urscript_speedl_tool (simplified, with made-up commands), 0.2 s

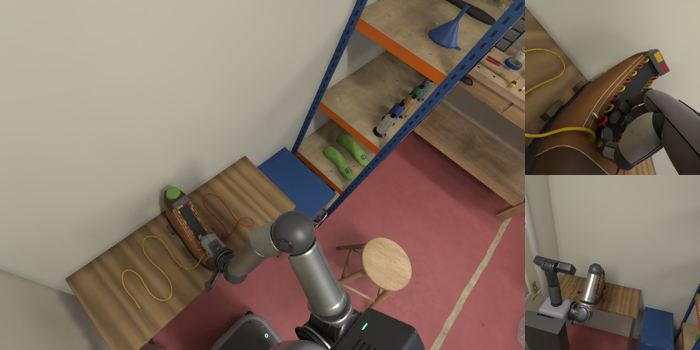R -36 958 287, -16 94 29, -61 -33 72, 4, tips 14 28 90, 15 51 92, 5 37 60, -9 34 55. Base. Camera 1043, 14 84 52, 99 -17 0

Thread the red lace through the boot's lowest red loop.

speedl(in_tool([-0.001, 0.000, -0.006, 0.00, 0.00, 0.00]), a=5)
rq_move(240)
set_thumb([0.000, 0.000, 0.000])
set_index([0.000, 0.000, 0.000])
set_middle([0.000, 0.000, 0.007])
set_ring([0.000, 0.000, 0.000])
set_base([0.000, 0.000, 0.00])
